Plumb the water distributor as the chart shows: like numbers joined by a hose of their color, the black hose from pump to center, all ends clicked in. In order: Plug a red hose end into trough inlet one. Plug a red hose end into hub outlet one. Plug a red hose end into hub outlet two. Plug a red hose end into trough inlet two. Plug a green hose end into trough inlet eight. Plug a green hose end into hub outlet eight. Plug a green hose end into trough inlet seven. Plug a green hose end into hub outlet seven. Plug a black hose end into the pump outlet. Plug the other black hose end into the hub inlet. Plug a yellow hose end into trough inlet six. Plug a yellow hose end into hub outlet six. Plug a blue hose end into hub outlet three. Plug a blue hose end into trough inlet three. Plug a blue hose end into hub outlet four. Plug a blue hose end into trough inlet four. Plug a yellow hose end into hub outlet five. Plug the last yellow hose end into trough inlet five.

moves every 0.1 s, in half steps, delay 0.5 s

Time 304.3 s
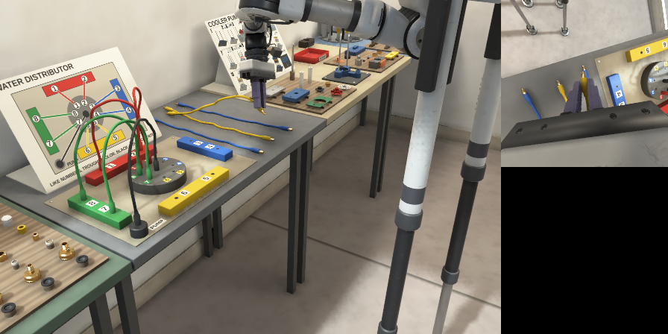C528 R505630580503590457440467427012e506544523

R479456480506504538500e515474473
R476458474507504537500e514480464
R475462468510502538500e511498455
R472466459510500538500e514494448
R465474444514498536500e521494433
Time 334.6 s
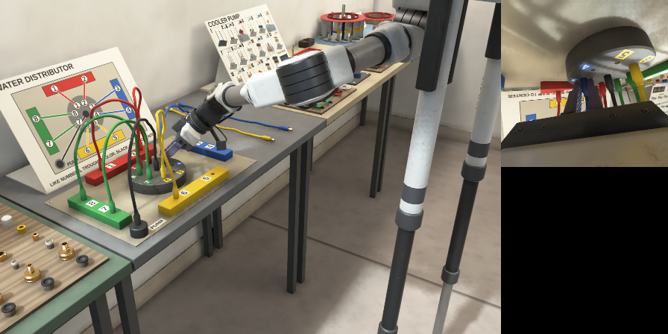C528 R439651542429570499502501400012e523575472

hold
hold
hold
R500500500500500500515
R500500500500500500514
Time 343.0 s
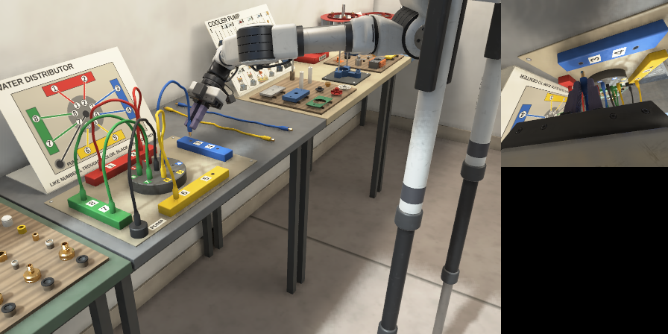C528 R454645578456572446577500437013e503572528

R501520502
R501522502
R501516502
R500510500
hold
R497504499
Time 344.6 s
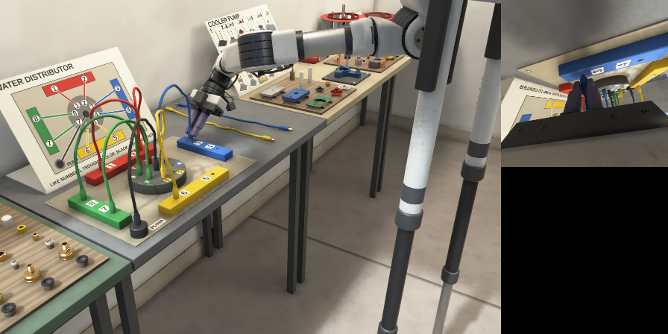C528 R454651578456572446577499437013e503577529

R497518499
R497520499
R497522499
hold
R499512498
R499506498
R499502498
R497498499
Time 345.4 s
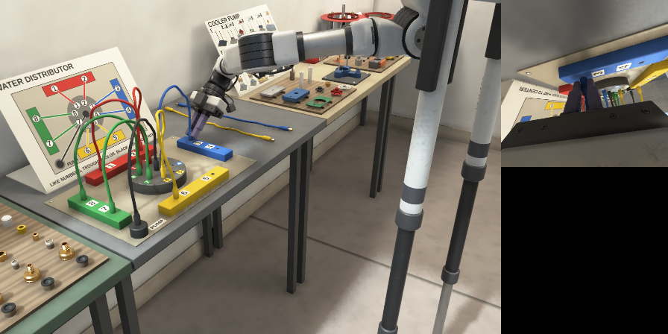C528 R454652578456572446578499437013e503578530

Re499494503
hold
hold
hold
R500498500500500500514
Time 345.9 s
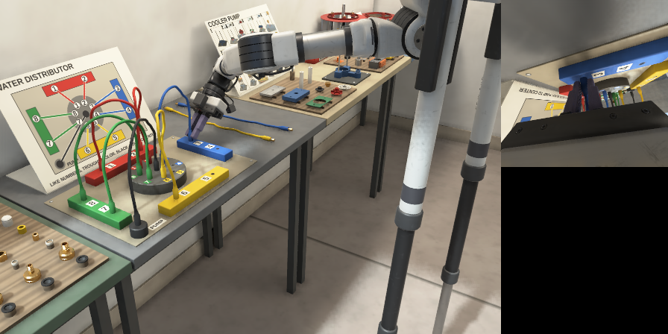C528 R454652578456572446577499437013e503578529

hold
hold
hold
hold
hold
R521470525501502497500
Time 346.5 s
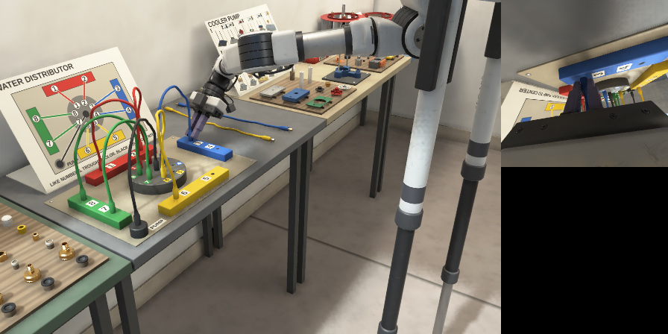C528 R453652578457573446577499437013e503577529

R546444548502506492500e497470518
R555448552503514482500
R551470540503518473500
R545484530504520467500
R543492526504520467500
R541494523504520467500
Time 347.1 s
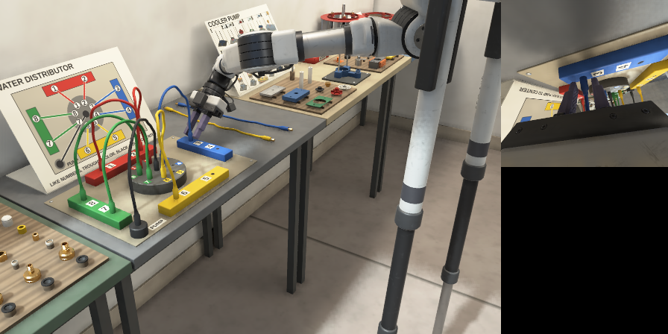C528 R455650579457573446577498436027e503576530

R542494525504520467500e500494496
R541494523507520468500
R541494523505520469500
R541496523504520467500
R541498523504520467500
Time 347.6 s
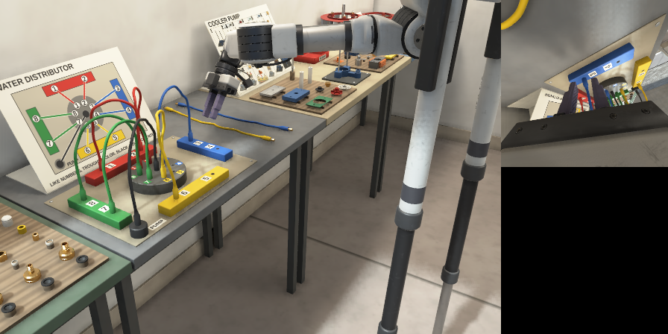C528 R468641590467583456564485425027e503572530

R540500521504520467500e500488504
R540502521505522469500e500482507
R540502521507522468500e500498507
R540506521506520467500e501518511
R537508520504520467500e502522512
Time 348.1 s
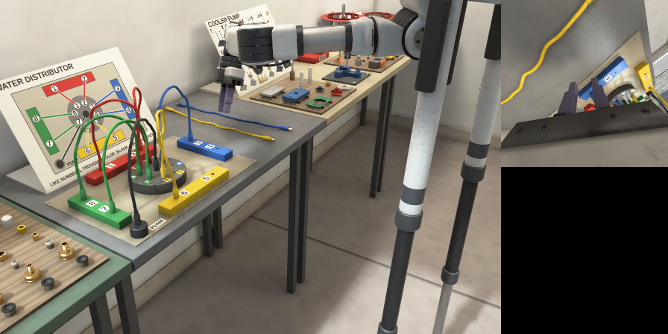C528 R479640596485592465542474413027e503573529

R538508518505520469500e502522515
R538510518505520469500e503526517
R536508519504520467500e504520519
R538512518504520467500e503506521
R538512518505522469500e502500524
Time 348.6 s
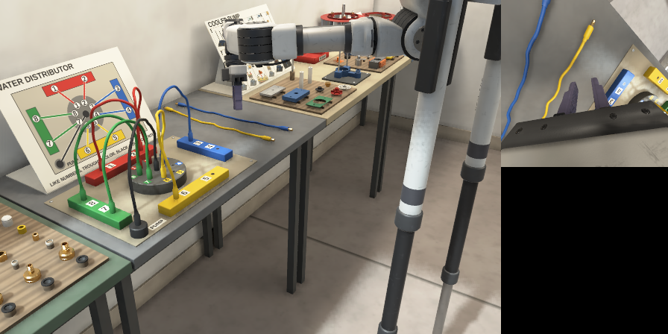C528 R489640602506596471516470406027e503573532

R535512517505522469500
R535514517504520467500
R535514517504520467500e507516533
R535514517505520469500e506508535
R534512515505520469500e508514534
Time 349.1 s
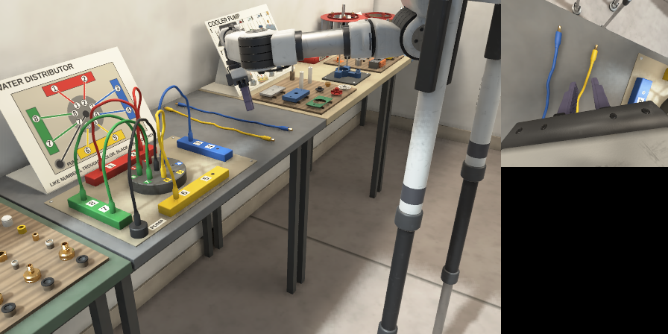C528 R499642607528592472490474404027e504578536

R536512514504520467500e510514538
R534512515506520467500e511508540
R531512514506520471500e511504540
R521508509503512482500e508502526
Re503502510
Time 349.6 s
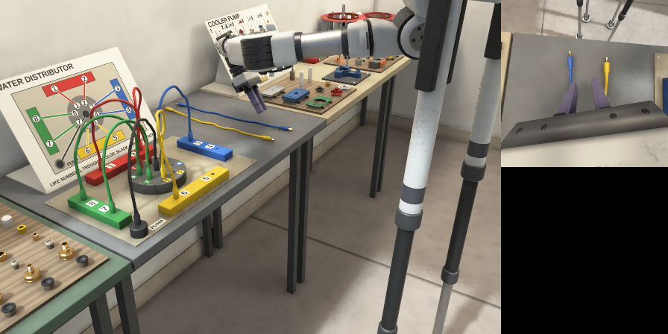C528 R508646611548582470465486407027e505581545

hold
hold
hold
R522516490500498500500
R542532481501494502500
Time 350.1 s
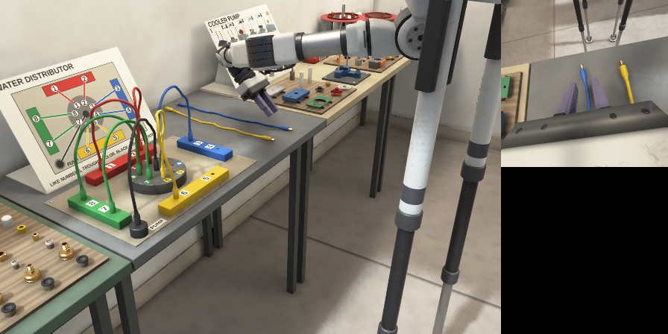C528 R517649615562570464449501414027e508583554

R543540478503494501500
R530536483502494499500
R518534492
R509528495
R503518498
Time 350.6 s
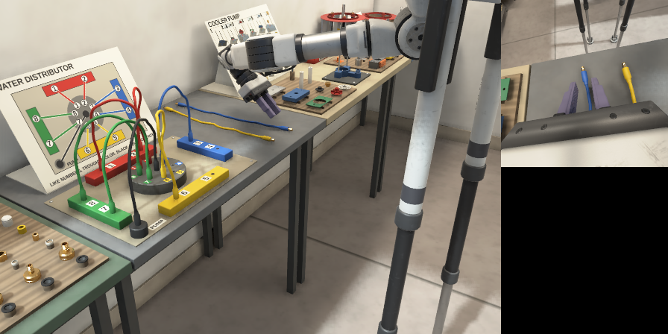C528 R520651614563570465450502414027e508584553

hold
hold
R500500500501500502473
Re497490499
hold
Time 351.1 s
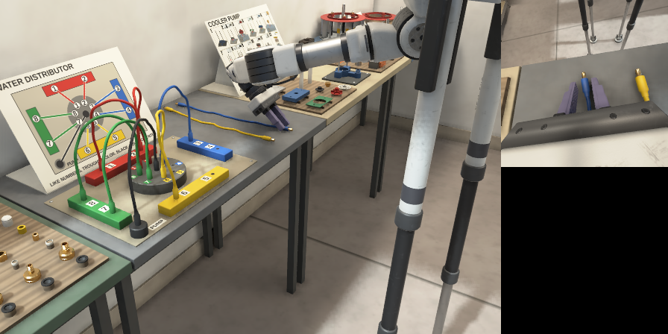C528 R525659611564570468453502412027e507590547

hold
hold
hold
hold
hold
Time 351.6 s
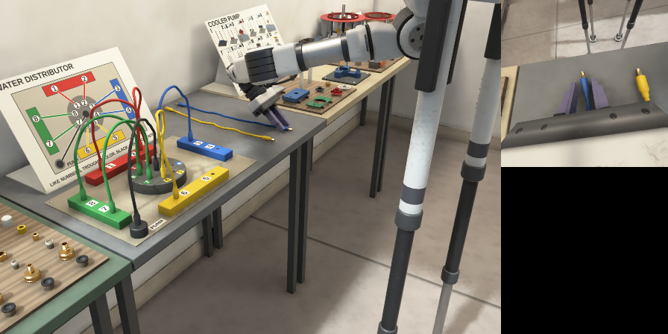C528 R525660610563570468453502412027e507590546

R498456501499502505500
R496418500498504513500
R491416496500508523500
R490440494501510530500e488430491
R488454495499512535500
R488456495499512535500
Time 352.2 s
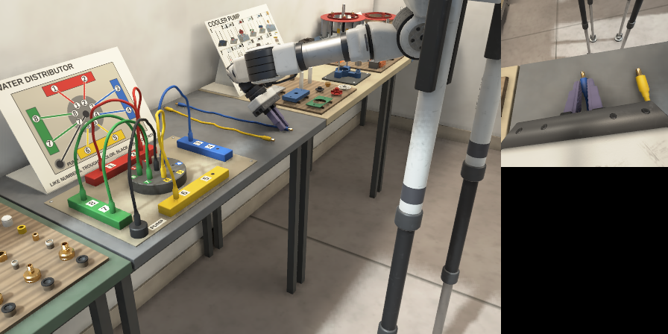C528 R525659610563570468453502412012e507589547

R488454495499512535500
R485454495500512537500
R486456496500512537500
R486454496499512535500
R486454496499512535500e508436507
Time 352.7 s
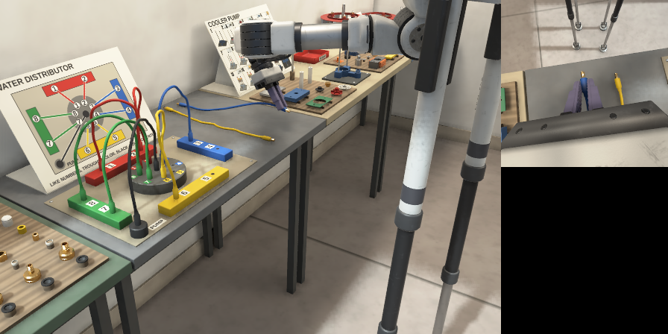C528 R523641609541583463447489416012e504573544

R486452496500510537500e511434507
R485452495502510536500e513438506
R484454493501510534500
R483454491502510536500
R481456490500510537500
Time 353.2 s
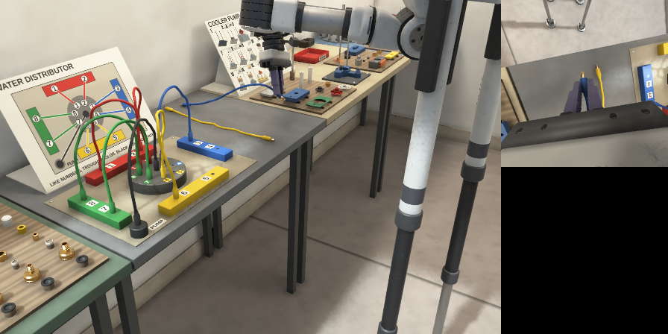C528 R520630608508591460445470422012e505558545

R479456487502510536500
R475458484505510536500
R471460477507508537500
R468462472507506537500
R460468463509504536500e503478457
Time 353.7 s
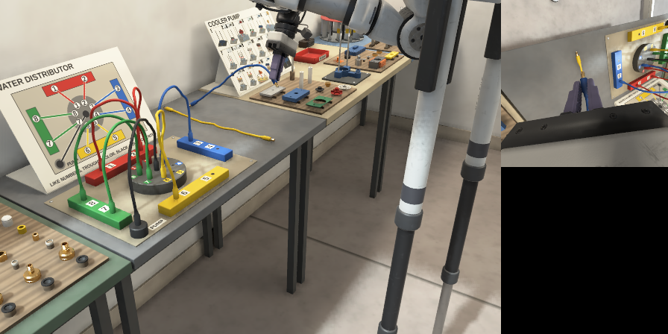C528 R516618606474589462450454427012e508542545

R451474454513502534500e497494442
R441488442517500530500e495498420
R434500429522498527500e491518397
R430510422526496522500e496528380
R426518420526496517500e506528377
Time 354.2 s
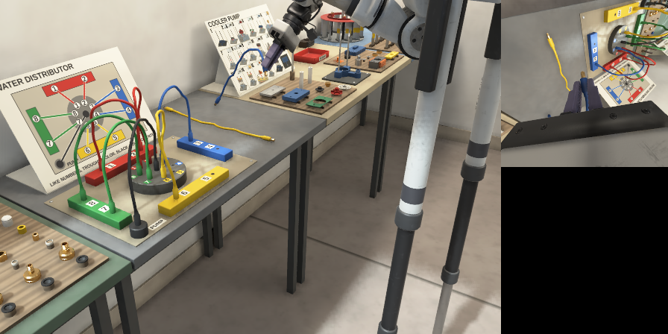C528 R508607600443576469463443427012e511530542

R428520419525496516500e512544371
R429522421527494515500e520548371
R429522421527494515500e534536382
R429524421526496513500e544526392
R430528422526496508500e549528396
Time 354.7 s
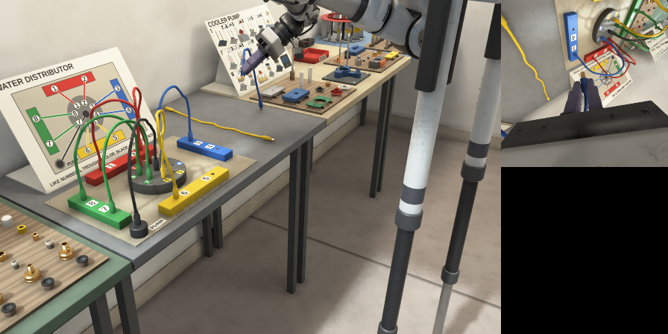C528 R491606583427565481478450416012e510533519

R428534423525496504500e550534407
R429542428525496499500e548540419
R431550431524498493500e547540429
R434560437522498485500e541538442
R435566443521500481500e532534459
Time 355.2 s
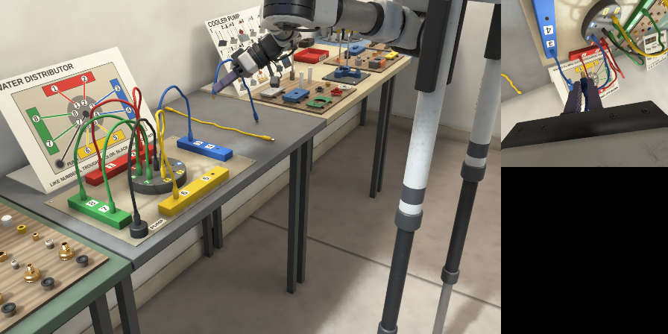C528 R473612562419559491487469406012e517542487

R443572452519500480500e519534473
R455572461515500482500e511534482
R473570476510500490500e502540492
R491566492e496546500
R498542501502500499500
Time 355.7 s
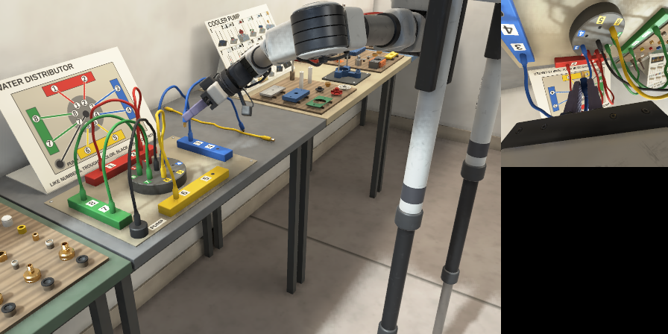C528 R454625544423564502490490401012e529552467

hold
hold
hold
hold
hold
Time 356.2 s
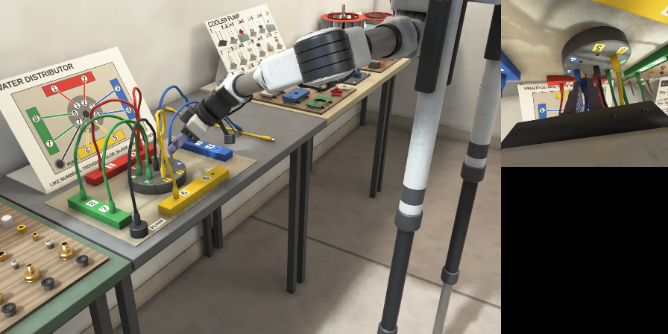C528 R446643537429570508489501401012e531562464

hold
R502508499499500498500
R502516496
R502520499
R500516500
R500510500
R500506500
R497504499
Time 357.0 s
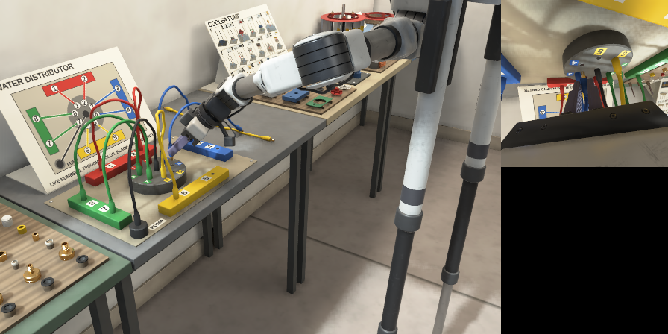C528 R446644537430571508489501401012e531564464

R496504500
R498506501
R500512500
hold
R500508500500500500500
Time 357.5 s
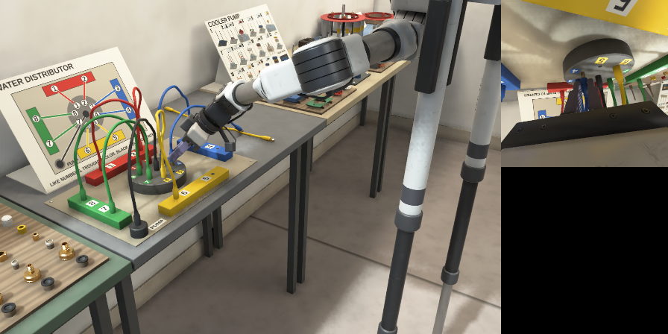C528 R446647537430571508489501401012e530567464

hold
hold
hold
hold
R500508500
